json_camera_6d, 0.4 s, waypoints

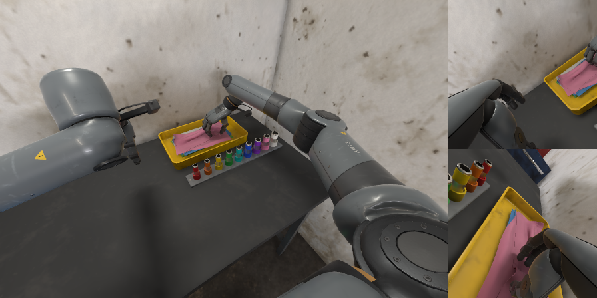R -36 -76 785, -7 61 79, -96 18 -22, 35, tips 17 21 123, 26 73 124, 6 73 124, -15 73 121. L -240 -7 451, -1 68 74, 53 63 -57, 80, tips 17 2 124, 28 -94 125, 6 -95 125, -17 -95 121. Base. Camera 1313, 0 -74 -68
{"right": {"position": [-0.036, -0.076, 0.785], "rotation": [0.273, 0.772, -0.574, -0.960, 0.177, -0.219], "gripper": 0.035, "thumb": [0.017, 0.021, 0.123], "index": [0.026, 0.073, 0.124], "middle": [0.006, 0.073, 0.124], "ring": [-0.015, 0.073, 0.121]}, "left": {"position": [-0.240, -0.007, 0.451], "rotation": [0.848, -0.387, 0.362, 0.530, 0.626, -0.572], "gripper": 0.080, "thumb": [0.017, 0.002, 0.124], "index": [0.028, -0.094, 0.125], "middle": [0.006, -0.095, 0.125], "ring": [-0.017, -0.095, 0.121]}, "base": [0.000, 0.000, 0.000]}

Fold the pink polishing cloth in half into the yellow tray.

{"right": {"position": [-0.036, -0.072, 0.789], "rotation": [0.273, 0.772, -0.574, -0.960, 0.177, -0.219], "gripper": 0.036, "thumb": [0.017, 0.021, 0.123], "index": [0.026, 0.073, 0.124], "middle": [0.006, 0.073, 0.124], "ring": [-0.015, 0.073, 0.121]}, "left": {"position": [-0.240, -0.007, 0.451], "rotation": [0.848, -0.387, 0.362, 0.530, 0.626, -0.573], "gripper": 0.079, "thumb": [0.017, 0.002, 0.124], "index": [0.028, -0.095, 0.125], "middle": [0.006, -0.095, 0.125], "ring": [-0.017, -0.095, 0.121]}, "base": [0.000, 0.000, 0.000]}
